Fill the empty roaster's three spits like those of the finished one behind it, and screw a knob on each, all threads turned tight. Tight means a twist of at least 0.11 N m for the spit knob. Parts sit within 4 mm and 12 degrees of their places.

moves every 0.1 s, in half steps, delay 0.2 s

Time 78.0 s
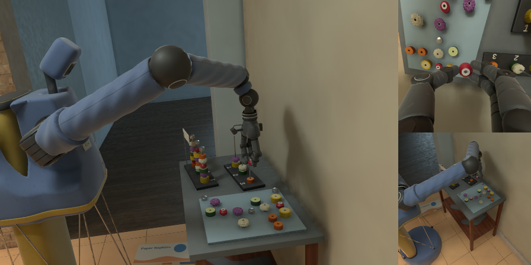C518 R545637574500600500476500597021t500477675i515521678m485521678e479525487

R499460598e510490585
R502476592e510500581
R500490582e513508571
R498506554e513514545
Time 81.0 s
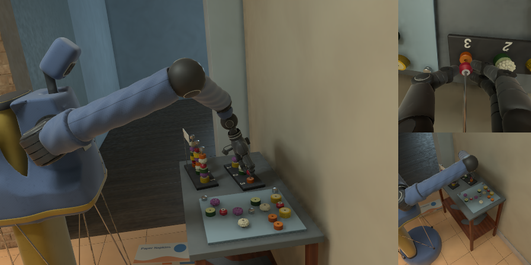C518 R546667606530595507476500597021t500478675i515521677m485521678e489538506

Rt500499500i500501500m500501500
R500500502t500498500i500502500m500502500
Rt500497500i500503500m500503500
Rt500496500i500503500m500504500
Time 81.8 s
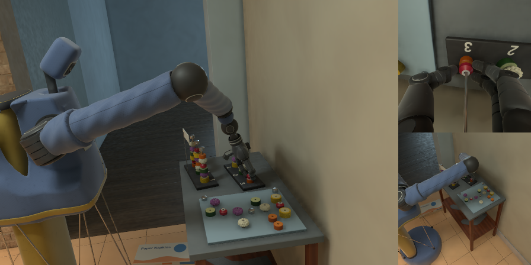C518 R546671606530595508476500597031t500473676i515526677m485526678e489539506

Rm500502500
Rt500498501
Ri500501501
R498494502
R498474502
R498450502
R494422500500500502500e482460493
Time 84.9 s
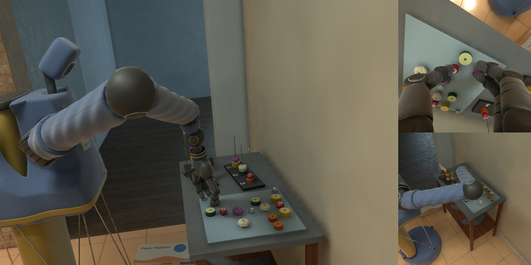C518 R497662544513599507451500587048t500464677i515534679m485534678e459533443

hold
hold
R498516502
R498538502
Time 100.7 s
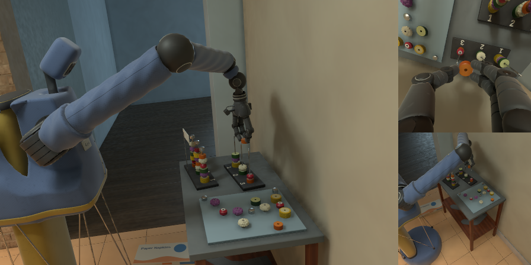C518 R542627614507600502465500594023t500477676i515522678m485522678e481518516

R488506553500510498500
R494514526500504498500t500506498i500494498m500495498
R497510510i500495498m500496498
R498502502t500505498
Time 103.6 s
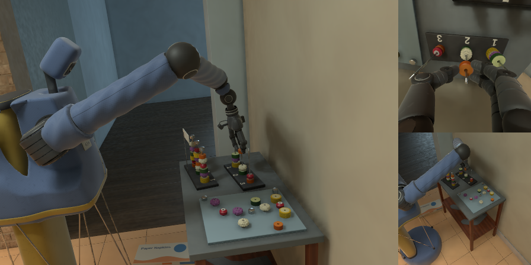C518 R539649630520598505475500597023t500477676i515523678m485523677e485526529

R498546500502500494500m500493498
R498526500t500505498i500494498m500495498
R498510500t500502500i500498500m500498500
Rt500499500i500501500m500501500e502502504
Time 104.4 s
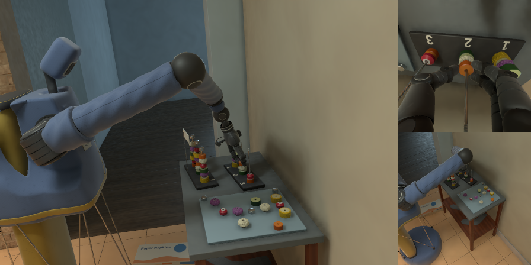C518 R539663629531595508476500597026t500476676i515524678m485524678e489534527

Rt500496500i500504500
Rt500497500i500502500m500502500
hold
hold
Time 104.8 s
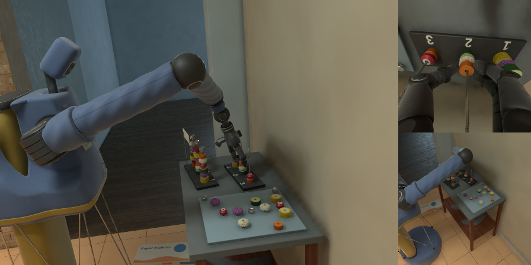C518 R539664629531595508476500597036t500471676i515529678m485529678e489534527

hold
R496474502
R494448502
R490420499497500508500e482460497
R486402499495500516500e478452502
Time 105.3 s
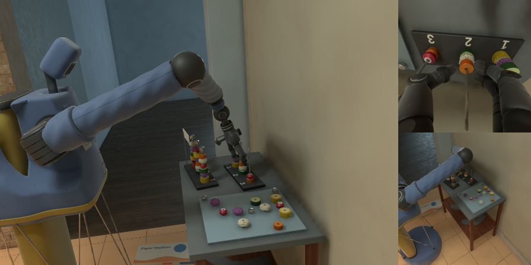C518 R539660629531595508476500597038t500469676i515530678m485530678e488533526

R482396497495500520500e478452504
R477400488495500520500t500495500i500504500m500504500e476454498
R468418464495494516500t500494500i500506500m500506500e478460470
R460446437497488512500e480468440
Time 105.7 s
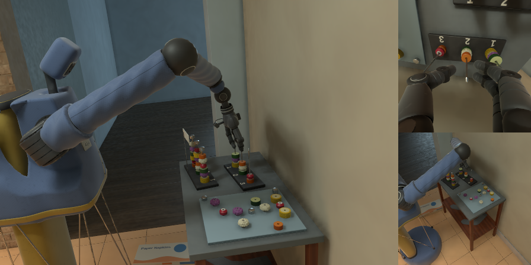C518 R536640628520598505475500597038t500469676i515530678m485530678e483522525

R462476415498486506500
R474504406498484502500
R504526410500482502500
R534538416500480502500e501524434
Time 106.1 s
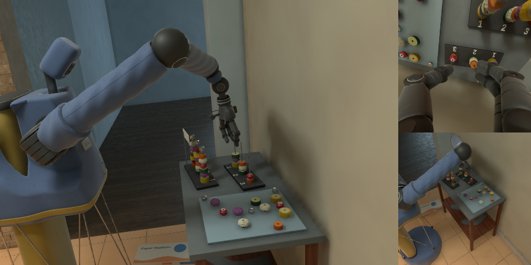C518 R528630612514599505467500594050t500463676i515535678m485535678e478514512

R549544423498482502500
R555542430498484500500
R557544432500484500500
R559542430500484500500e506532464
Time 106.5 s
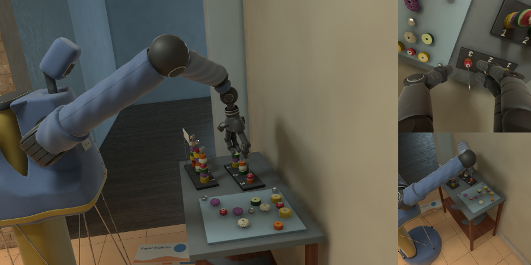C518 R536639594512599507453500588050t500463676i515536678m485536678e478518497

R557544428498484500500e506530470
R557544430500482498500e508532470
R559544430500482498500e510540471
R557542434500484498500e516562465
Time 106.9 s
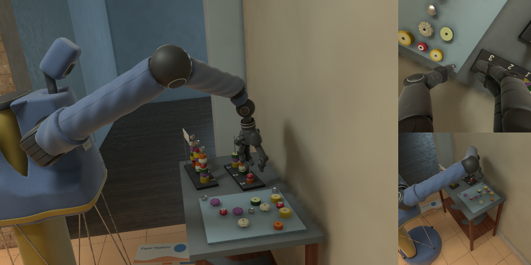C518 R550650578511599508442499582050t500463676i515536678m485536678e479525488

R550540439498486498500e514560469
R542532449498488498500
R528518466500492498500
R515510481500496500500e509528493
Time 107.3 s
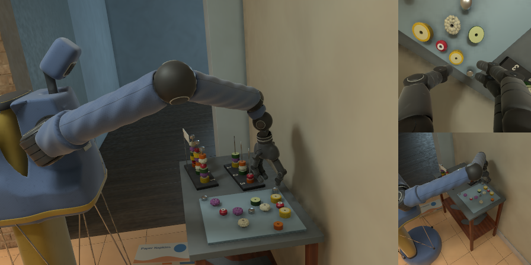C518 R563660563510599509433500574050t500463676i515536678m485536678e481535481

R507504490e508524497
R500500498e504514498
hold
hold
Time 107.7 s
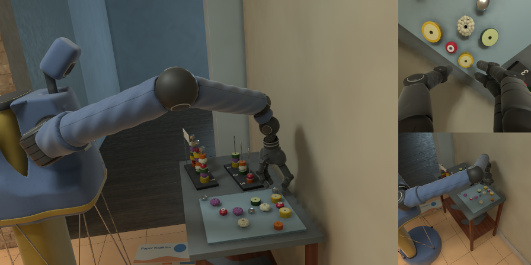C518 R567662559509599510430499572050t500463676i515536678m485536678e482539479

hold
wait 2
R498518502
R498538502
R498548500
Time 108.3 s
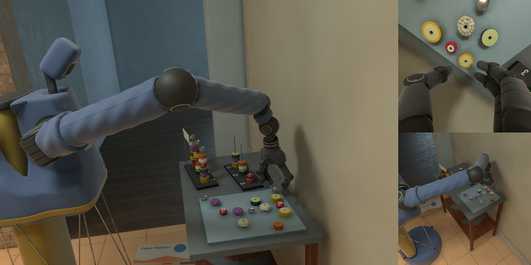C518 R566662559510599510431500572050t500463676i515536678m485536678e482539479

R498546500t500504500i500496500m500495500
R496536502t500512500i500488500m500487500
R498522502
Rt500512500i500488500m500487500
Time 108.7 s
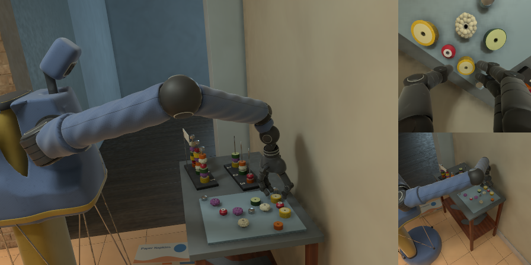C518 R566673559509599510431499572048t500464676i515535678m485535678e484546479

R496502502t500502499i500500499m500498499
Rt500505498i500498499m500496498
Rt500509496i500495498m500494497
Rm500493497
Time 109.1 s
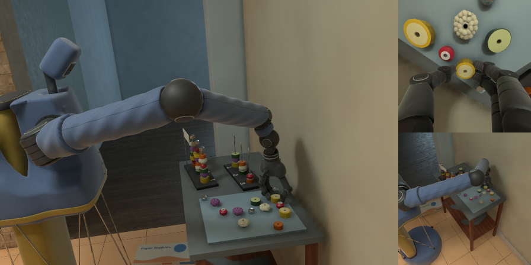C518 R566675559510599510431500572034t500471678i515527679m485527680e485547479

Ri500494498
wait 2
R498478502e498488504
R496454504
R493432514500502498500
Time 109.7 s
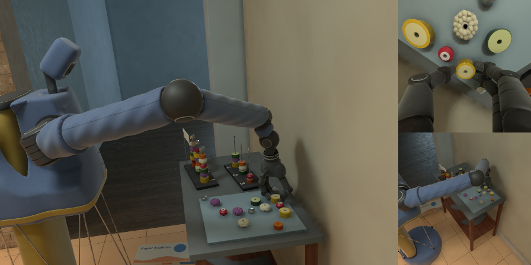C518 R566676559510599510431500572033t500472676i515528678m485527678e485548479

R486422525500504498500
R479424541498512500500
R476426554498522502500e500466534
R473428564500524502500e499466538
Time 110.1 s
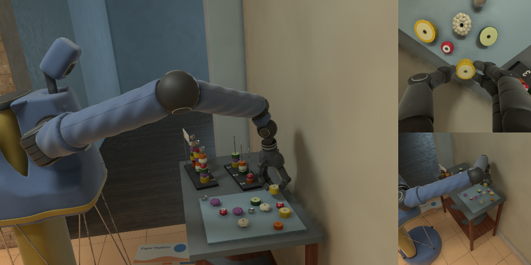C518 R565663562511599510432500573033t500472676i515528678m485527678e482540478

R470428564500522500500e500468536
R470426564500522500500e499470538
R472424564500524500500e499468544
R470428564500522500500
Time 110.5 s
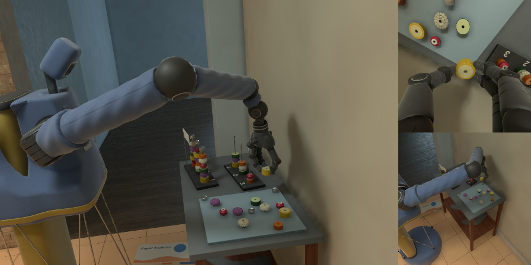C518 R559648574512599508445500583033t500472676i515528678m485527678e481532485

R469432566500522500500
R469444568500522500500
R467458574500520502500
R469478570500518502500e504482560
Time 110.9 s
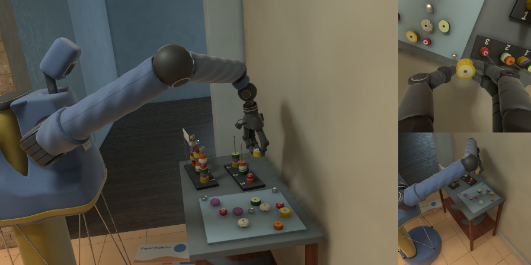C518 R553632588513599506461500592033t500472676i515528678m485527678e480524494

R472494562500516500500e496470562
R479506541500510500500e497482540
R489512519
R498510504
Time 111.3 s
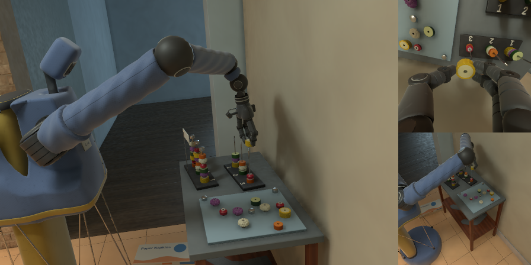C518 R547627603513599504474500597033t500472676i515528678m485527678e480518507

hold
hold
hold
hold
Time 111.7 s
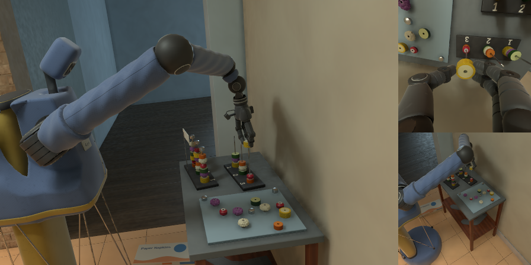C518 R546629605513599504476500597033t500472676i515528678m485527678e480518509

hold
hold
R498508504
R496518506
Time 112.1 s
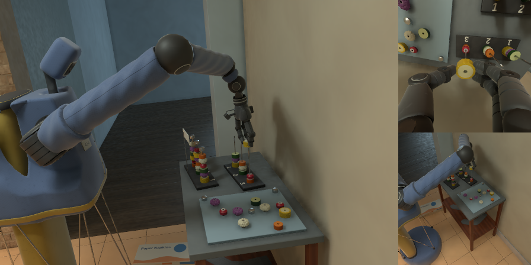C518 R546629605513599504476500597033t500472676i515528678m485527678e480518509

R496520506
R498516504
R498520502
R498530502500500498500
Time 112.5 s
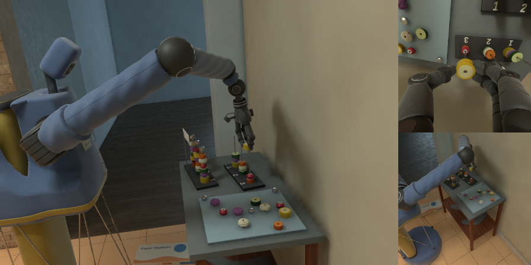C518 R545633606513599504476500597033t500472676i515528678m485527678e481520509

R496548502501500490500
R494564500503500482500e511532479
R494574500505500478500e514540473
R494578500506500476500e516544475
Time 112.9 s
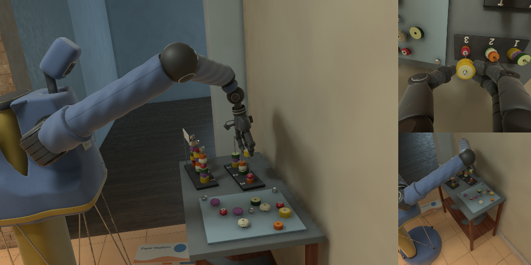C518 R545643606518598504476500597033t500472676i515528678m485527678e483524509

R494574500505500484500e517544487
R496562502503500492500
R498544502
R498526500t500507498i500496499m500495499
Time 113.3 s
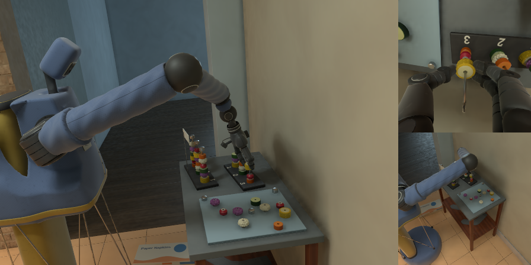C518 R545659606530595508476500597033t500471676i515527677m485527678e486532505

R498512500t500502500i500499500m500498500
Rt500499500i500501500m500501500
R498498502t500498500i500502500m500502500
Rt500497500i500503500m500503500
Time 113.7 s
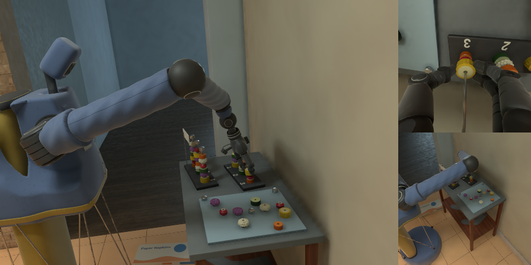C518 R545664606531595508476500597035t500471676i515528677m485528678e488537505

Rt500496500i500504500m500504500
Rt500495500i500504500m500505499
Ri500503501m500503500
Rm500502500
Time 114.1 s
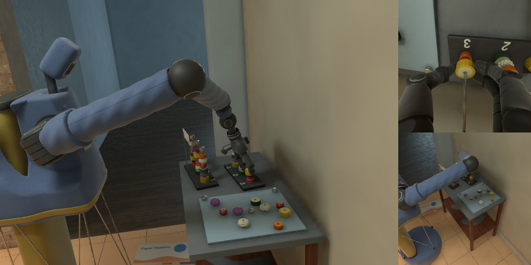C518 R545665606531595508476500597043t500467676i515532677m485532678e488537505

hold
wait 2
R496474502
R494446502500500502500
R490420499497500508500e482458499
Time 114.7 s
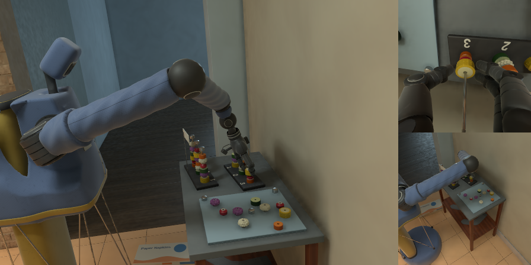C518 R545664606531595508476500597048t500464676i515534678m485534678e488537505

R486404499495500516500e479448507
R484394501495500520500e479448511
R480396495495500520500t500504500i500496500m500496500e477450508
R472416470495500518500t500505500i500495500m500495500e475460486
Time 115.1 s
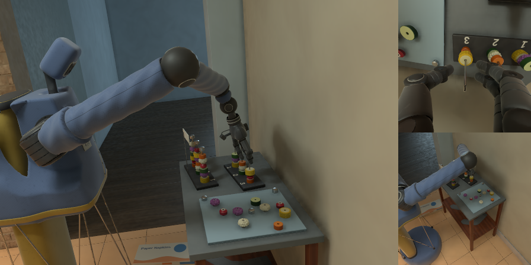C518 R543646605524597506476500597048t500464676i515534678m485534678e484527504

R462442443495500514500t500501500i500499500m500499500e477472458
R457482423497500512500t500503499i500497499m500497499e480492435
R456516415497500510500t500499500i500499500m500499500e485510425
R456540415497500508500t500503500i500497500m500497500e491524425
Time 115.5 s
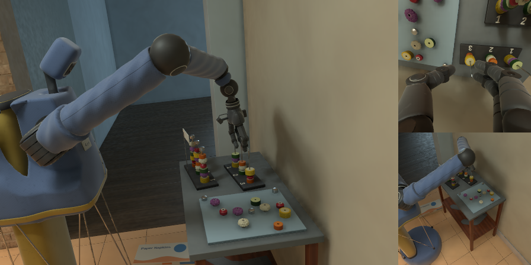C518 R536630596513599503476500597041t500467676i515531678m485531678e478518499

R457548419498500506500t500506499i500495499m500496499e491528427
R457552421498500506500t500508498i500494498m500494498e491530429
R459552421498500506500t500498501i500502501m500501501e489532431
R459550423498500506500i500504501m500503501e487534433
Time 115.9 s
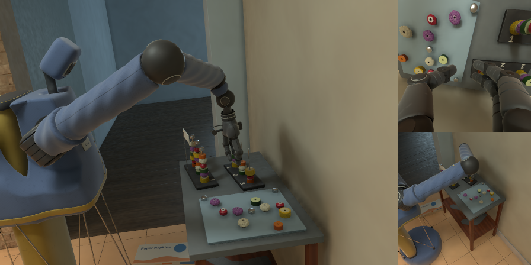C518 R527640577508600502476500597033t500472676i515527677m485527677e475521482

R459552421498500506500e485536433
R457552421498500506500e483534433
R459550423498500506500e480534435
R465544429498500506500e482532445
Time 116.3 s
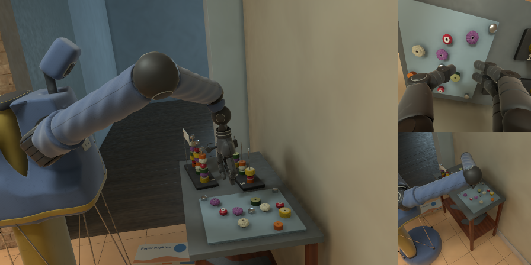C518 R518652558504600501476500597038t500469677i515529678m485529678e471527466

R470536442498500506500e483528453
R477524460e488520467
R486514477e493514481
R493504491
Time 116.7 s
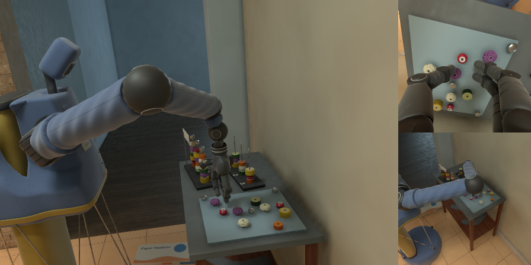C518 R511662544501600500475500597038t500469677i515529678m485529678e466533453

R496500500
hold
hold
hold
R498518502
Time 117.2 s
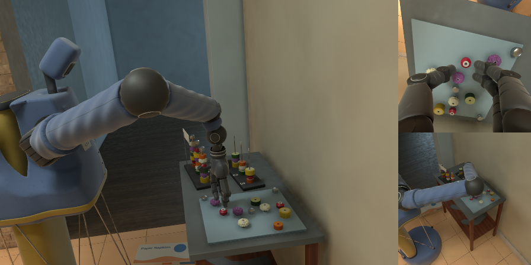C518 R510663541501600500476500597038t500469677i515529678m485529678e465535451

R500538502
R500548502
R500546502500500500500t500505500i500496500m500496500
R498538502t500513500i500488500m500489500e512522503
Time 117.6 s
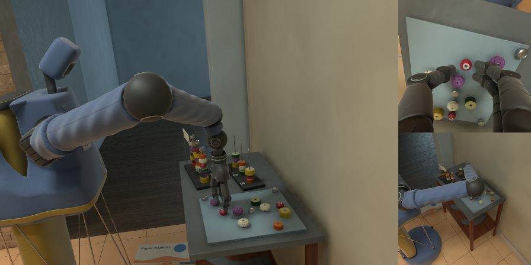C518 R510669541500600500476500597038t500469677i515529678m485529678e467538451

R498522502m500489500
R496508502t500503499i500497500m500497500
Rt500505497i500497498m500497498
Rt500508496i500495498m500495498
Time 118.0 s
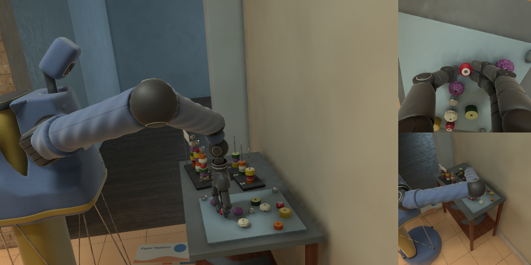C518 R510676542500600500476500597023t500477678i515522679m485522678e470542452

R500500502i500495498
Rt500508497i500494498m500494498
hold
hold
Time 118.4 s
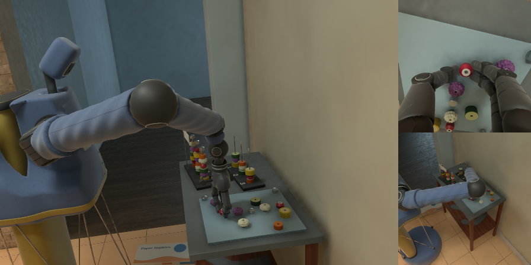C518 R510677541500600500476500597022t500478676i515522678m485522678e470542452

R498476504
R499450510
R504432530
R510428557e509460541
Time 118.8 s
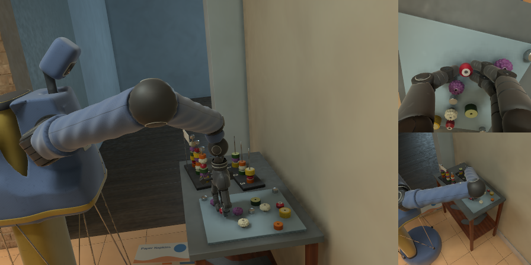C518 R510674542500600500476500597022t500478676i515522678m485522677e469542452

R515440579e522464564
R518456591e531476574
R518462593e533482578
R519460596e531484578
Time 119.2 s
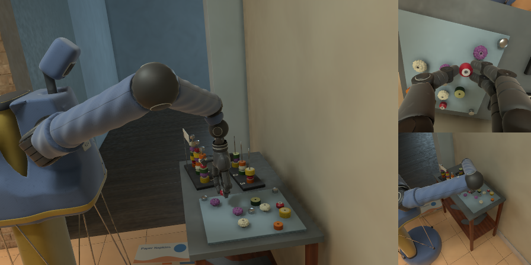C518 R513660555500600500475500597022t500478676i515522678m485522677e471533461

R517462595e527484578
R517460597e524484582
R518460595e520486582
R518462595e518488581
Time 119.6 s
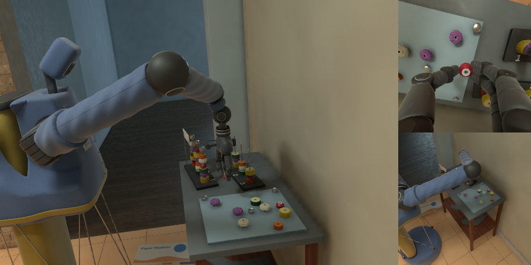C518 R517652576500600500476500597022t500478676i515522678m485522677e478528479

R518462595e516488583
R517460595e514490585
R517462595e510490585
R517462595e508492589
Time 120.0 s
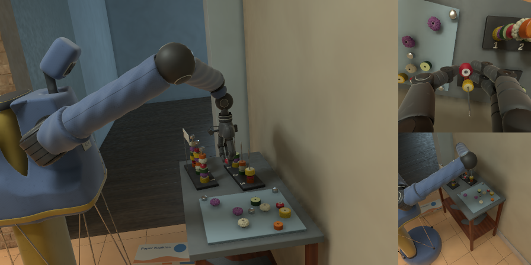C518 R522644598500600500475500597022t500478676i515522678m485522677e481524499

R517462595e504492588
R517460597e502494592
R517460597e489478599
R519462596e479468607
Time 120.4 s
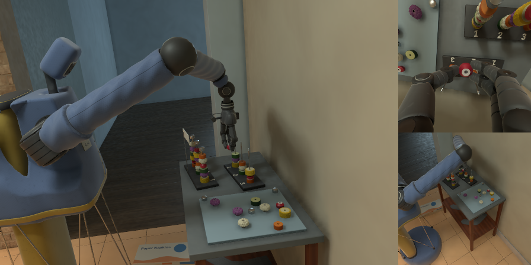C518 R526636619499600500475500597022t500478676i515522678m485522677e483521519

R517466597e481484605
R517474597e487504601
R516486587e492516592
R513496573e495522578
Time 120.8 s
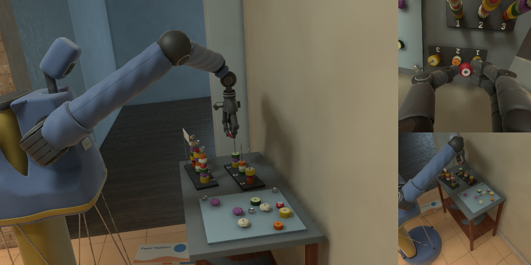C518 R531629640499600500475500597022t500478676i515522678m485522677e479516542

R509508547e499520550
R502514522
R500508506
hold
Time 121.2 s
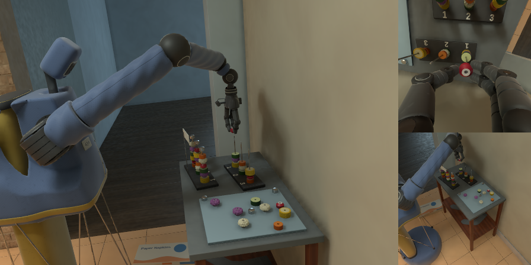C518 R534629654499600499475500597022t500478676i515522678m485522677e477518559

hold
hold
hold
R500510502
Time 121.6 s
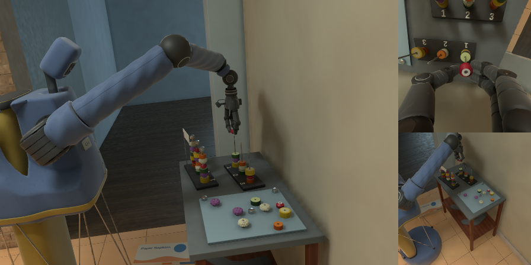C518 R534630654500600500475500597022t500478676i515522678m485522677e477519560

R500520500
R500520500
R500518500
R498524502
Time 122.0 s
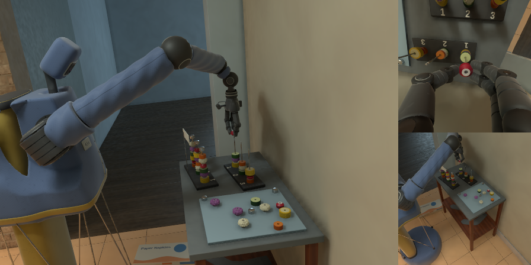C518 R534633654500600500475500597022t500478676i515522678m485522677e478521560

R496534502
R498554502
R500570500
R498572500e518544505
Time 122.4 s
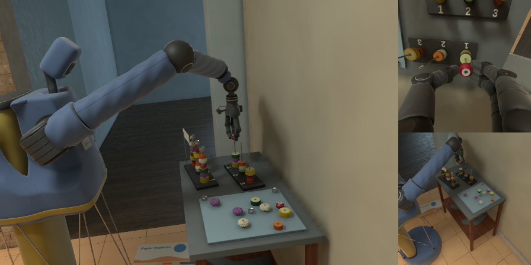C518 R534640654500600500475500597022t500478676i515522678m485522677e480524560

R498562500
R498544502
R498526500t500506499i500495499m500495499
R498510500t500502500i500498500m500498500
